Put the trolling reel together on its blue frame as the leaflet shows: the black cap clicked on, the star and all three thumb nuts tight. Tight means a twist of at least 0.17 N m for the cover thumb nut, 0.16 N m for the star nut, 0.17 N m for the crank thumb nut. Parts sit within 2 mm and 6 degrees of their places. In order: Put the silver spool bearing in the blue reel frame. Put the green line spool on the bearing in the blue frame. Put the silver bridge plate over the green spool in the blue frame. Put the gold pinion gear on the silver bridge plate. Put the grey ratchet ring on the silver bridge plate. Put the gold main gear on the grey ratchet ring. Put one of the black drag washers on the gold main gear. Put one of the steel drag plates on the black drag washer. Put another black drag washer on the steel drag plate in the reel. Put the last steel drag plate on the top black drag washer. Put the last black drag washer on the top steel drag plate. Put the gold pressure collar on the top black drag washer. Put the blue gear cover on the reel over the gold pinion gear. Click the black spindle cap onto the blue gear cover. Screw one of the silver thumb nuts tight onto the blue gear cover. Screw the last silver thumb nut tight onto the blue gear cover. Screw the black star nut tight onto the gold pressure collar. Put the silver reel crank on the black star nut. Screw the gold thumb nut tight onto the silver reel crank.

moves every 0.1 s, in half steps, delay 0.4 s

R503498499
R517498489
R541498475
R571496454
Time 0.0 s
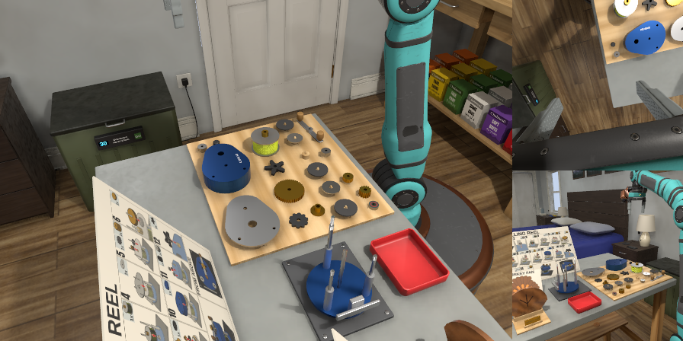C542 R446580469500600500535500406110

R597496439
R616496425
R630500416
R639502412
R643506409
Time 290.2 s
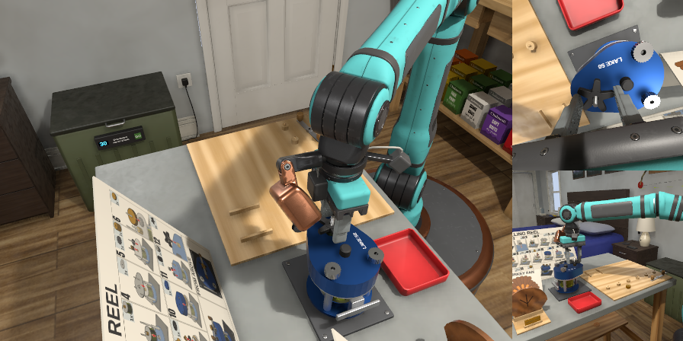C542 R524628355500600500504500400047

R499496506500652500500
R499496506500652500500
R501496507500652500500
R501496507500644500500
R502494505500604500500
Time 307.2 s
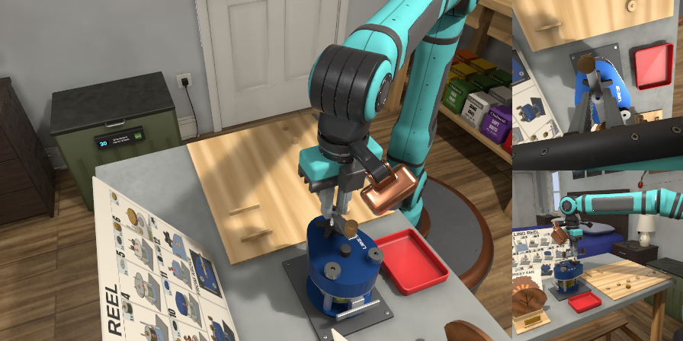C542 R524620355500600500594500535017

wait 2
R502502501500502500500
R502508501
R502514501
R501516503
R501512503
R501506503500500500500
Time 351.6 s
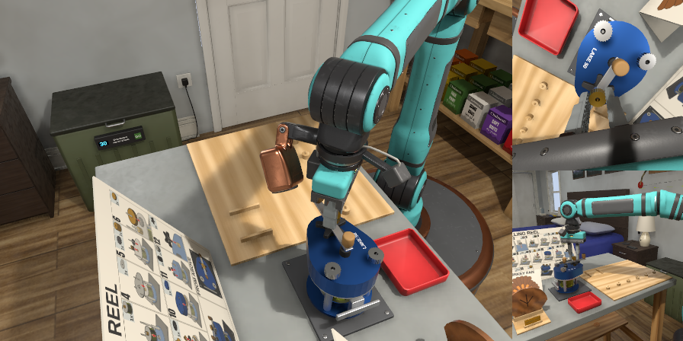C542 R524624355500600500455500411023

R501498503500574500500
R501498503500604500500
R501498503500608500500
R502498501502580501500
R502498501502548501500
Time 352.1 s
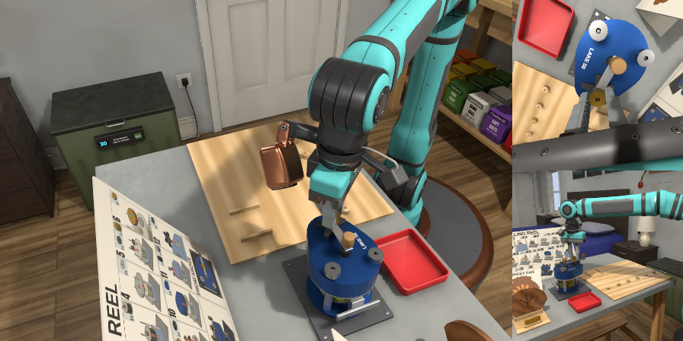C542 R524624355500600500442500419023

hold
hold
hold
R501498503498502499490
hold
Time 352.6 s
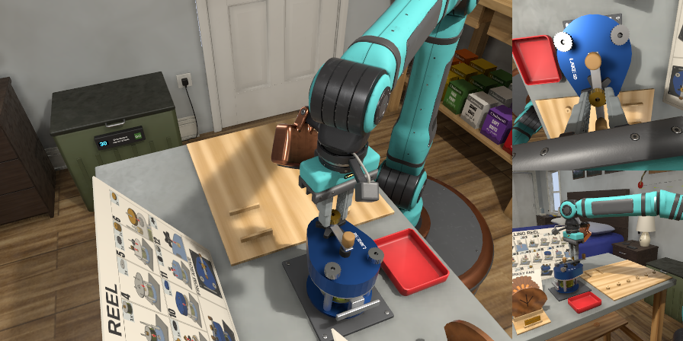C542 R524624355500600501410500456023

hold
R501498503500500500514
R501498503500500500509
hold
hold
hold
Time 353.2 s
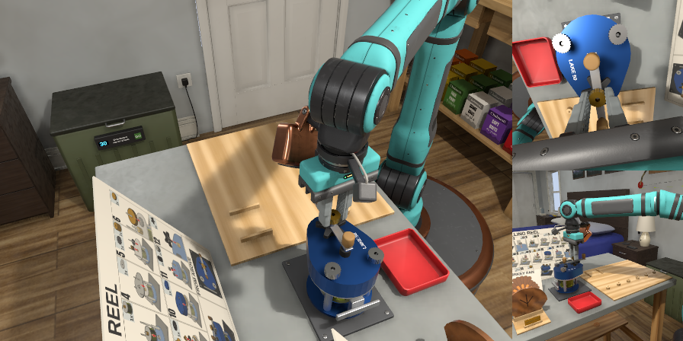C542 R524624355500600500410500457023

hold
R501470503
R503442504
R506412510
R513396518500500500540
R526398539500500500540
R541410563500500500540
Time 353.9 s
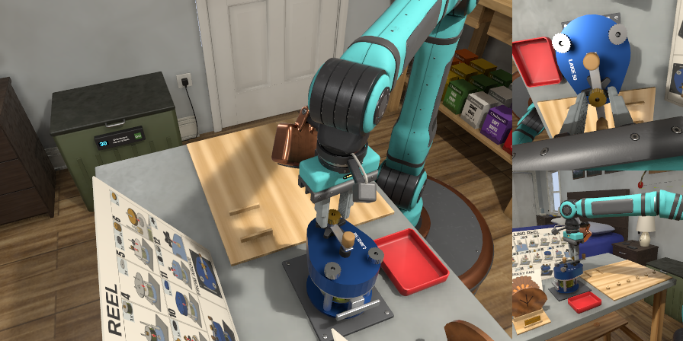C542 R524622355500600500410500457032

R556430585500500500540
R564448599500500500530
R567462603
R564470599
R557474588500500500500
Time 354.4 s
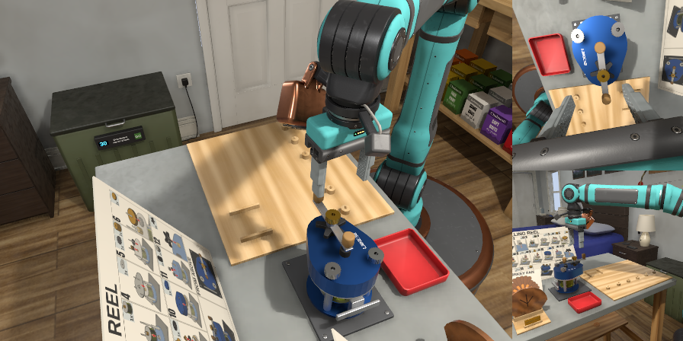C542 R528605362500600500410500457091

R548480574
R532486550
hold
hold
hold
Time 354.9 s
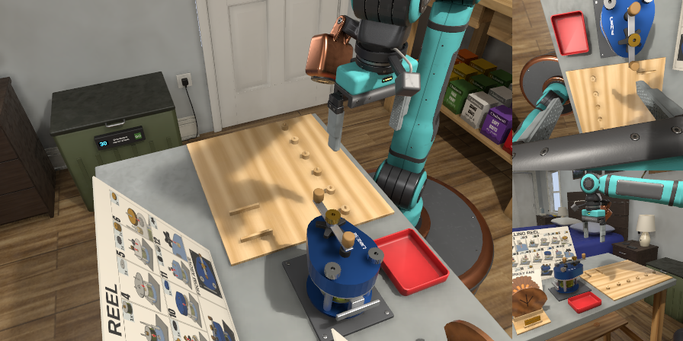C542 R540597380500600500410500457110

R504498502
hold
hold
hold
hold
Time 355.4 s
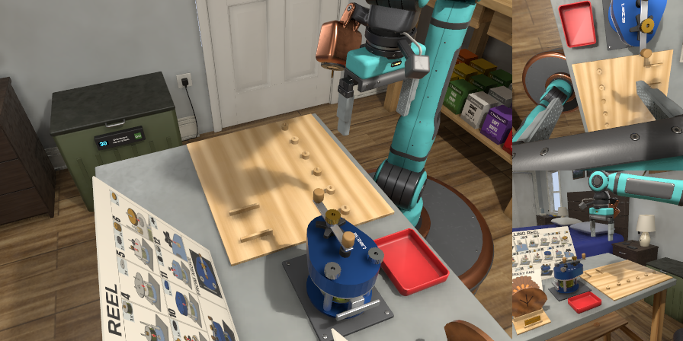C542 R543597385500600500410500457110

hold
hold
hold
hold
hold
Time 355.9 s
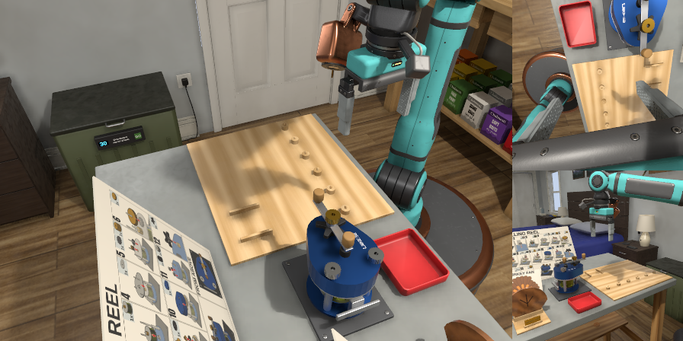C542 R543597385500600500410500457110

done
